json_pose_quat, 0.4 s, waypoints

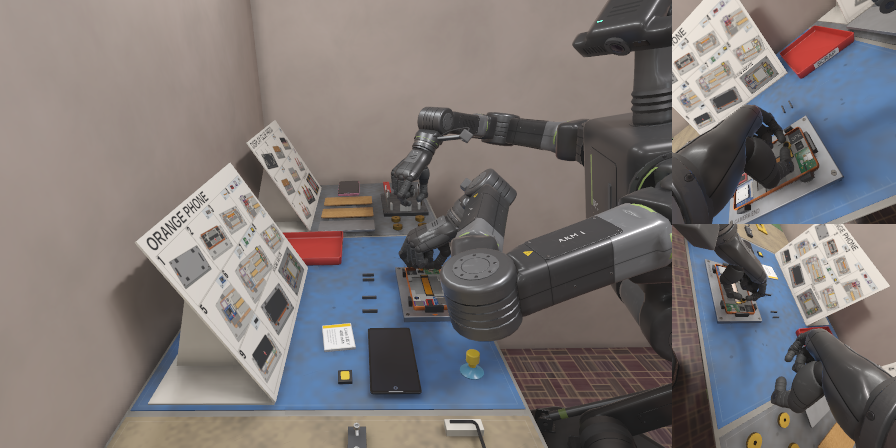R 479 -159 107, 0 0 -100, 55 83 0, 15, tips 17 26 107, 17 68 108, 6 44 74, -10 40 66, -21 39 59. L 446 44 31, 12 -6 -99, -98 -18 -11, 1, tips 17 -35 106, 19 -57 108, 6 -44 63, -10 -42 56, -22 -41 51. Base. Camera 399 875 470, 25 -90 -37, -97 -25 -5
{"right": {"position": [0.479, -0.159, 0.107], "rotation": [0.001, 0.288, 0.958, 0.001], "gripper": 0.015, "thumb": [0.017, 0.026, 0.107], "index": [0.017, 0.068, 0.108], "middle": [0.006, 0.044, 0.074], "ring": [-0.010, 0.040, 0.066], "little": [-0.021, 0.039, 0.059]}, "left": {"position": [0.446, 0.044, 0.031], "rotation": [0.014, -0.765, 0.641, -0.065], "gripper": 0.001, "thumb": [0.017, -0.035, 0.106], "index": [0.019, -0.057, 0.108], "middle": [0.006, -0.044, 0.063], "ring": [-0.010, -0.042, 0.056], "little": [-0.022, -0.041, 0.051]}, "base": [0.000, 0.000, 0.000]}

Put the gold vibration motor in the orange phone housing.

{"right": {"position": [0.479, -0.158, 0.107], "rotation": [-0.001, 0.283, 0.959, 0.002], "gripper": 0.014, "thumb": [0.017, 0.026, 0.106], "ring": [-0.010, 0.041, 0.066]}, "left": {"position": [0.447, 0.026, 0.026], "rotation": [0.015, -0.775, 0.628, -0.069], "gripper": 0.000, "thumb": [0.018, -0.042, 0.103], "index": [0.020, -0.051, 0.105], "middle": [0.006, -0.045, 0.063], "ring": [-0.011, -0.042, 0.056], "little": [-0.021, -0.041, 0.051]}, "base": [0.000, -0.001, 0.000]}
